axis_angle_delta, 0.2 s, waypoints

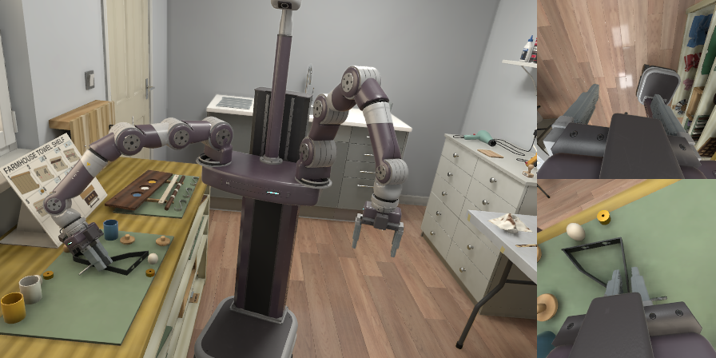R 490 -349 28, -2 64 -76, 100 2 -1, 20. L 338 414 207, 0 0 -100, 0 -100 0, 94. Base. Camera 1317 332 739, -90 -22 -37, -27 96 10

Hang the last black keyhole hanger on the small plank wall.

right position: 0.0 0.0 0.0; rotation: -0.52 -0.57 -0.63 0.1; gripper: 0.0
left position: 0.0 0.0 0.0
base: 0.0 0.0 0.0
